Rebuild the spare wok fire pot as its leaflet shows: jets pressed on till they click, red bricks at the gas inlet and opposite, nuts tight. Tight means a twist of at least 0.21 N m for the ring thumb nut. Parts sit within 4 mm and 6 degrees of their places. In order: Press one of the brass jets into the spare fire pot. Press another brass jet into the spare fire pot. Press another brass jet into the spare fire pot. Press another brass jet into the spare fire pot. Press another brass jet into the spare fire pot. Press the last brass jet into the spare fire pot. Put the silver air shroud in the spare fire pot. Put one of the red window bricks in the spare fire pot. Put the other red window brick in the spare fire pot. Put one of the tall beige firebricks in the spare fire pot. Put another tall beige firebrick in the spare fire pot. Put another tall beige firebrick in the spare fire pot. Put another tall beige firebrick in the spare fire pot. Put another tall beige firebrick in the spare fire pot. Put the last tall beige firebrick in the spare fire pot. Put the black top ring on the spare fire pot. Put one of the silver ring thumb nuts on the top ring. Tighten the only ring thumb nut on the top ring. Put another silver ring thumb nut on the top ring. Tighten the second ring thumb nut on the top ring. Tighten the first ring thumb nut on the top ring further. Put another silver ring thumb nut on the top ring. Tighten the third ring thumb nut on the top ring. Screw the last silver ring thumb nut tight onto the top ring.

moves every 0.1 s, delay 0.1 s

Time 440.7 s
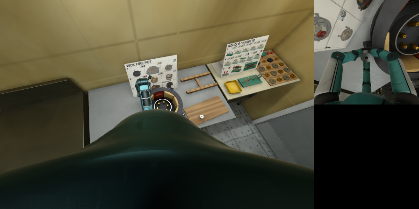C567 R478694358501600501537500407021t500481651i516509651m484509651e497639277

Rt500525485i474479480m524483484
R500501501500494500500t500511495i489490494m510491495
R500499501499485501500t500499500i500500501m500500501
R500499501499470501500t500499500i501500500m499500500
R500499501499455500500t500499499i501500499m499501499
R500500501500445500500t500499500i501501499m499501499
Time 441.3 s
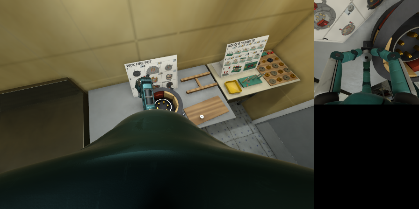C567 R478694358501600500563499422026t500478651i519511653m482510652e498638279

R500499501500440501500t500496500i503502500m496502500
R500500500500439501500t500492501i507504500m492504500
R500499501500438501500
R500500501499438500500t500497501m496502501
R500499501499439500500i501500501
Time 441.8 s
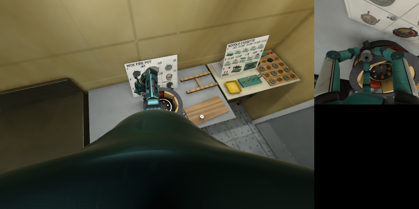C567 R478694358500600501598500518042t500470652i525514652m475514652e500630294

R499499500499459500500t500506500i495497500m505497500
R500499499499490500500t500511500i490494500m510494500
R501501499500522500500t500512500i490494500m511494500
R501501500500546500500t500511500i490494500m510494500
R501501500500558500500t500507496i491495495m511494494
